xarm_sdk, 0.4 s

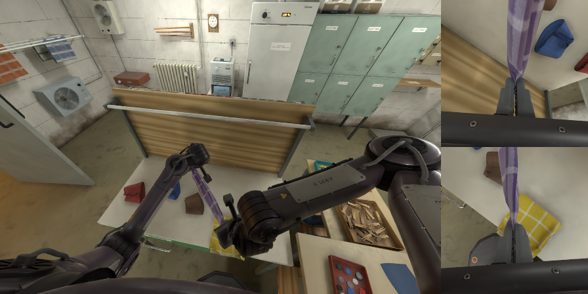R 314 20 1091, 37 29 -88, 63 -78 0, 2. L 544 203 1090, 39 31 -87, -63 78 -1, 2. Base. Head 9 45. Camera 137 13 1651, 70 11 -71, 15 -99 0
right.set_servo_cartesian([314.4, 19.8, 1090.7, 179.8, -28.1, 38.9])
right.set_gripper_position(17)
left.set_servo_cartesian([544.4, 203.5, 1090.0, -179.6, 29.6, -140.9])
left.set_gripper_position(17)
base.move(0.0, 0.0, 0.0)
head.move(8.5, 44.6)

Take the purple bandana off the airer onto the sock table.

right.set_servo_cartesian([314.4, 19.2, 1090.7, 179.8, -28.2, 38.8])
right.set_gripper_position(0)
left.set_servo_cartesian([544.5, 203.0, 1090.2, -179.6, 29.6, -141.0])
left.set_gripper_position(4)
base.move(0.0, 2.6, -0.8)
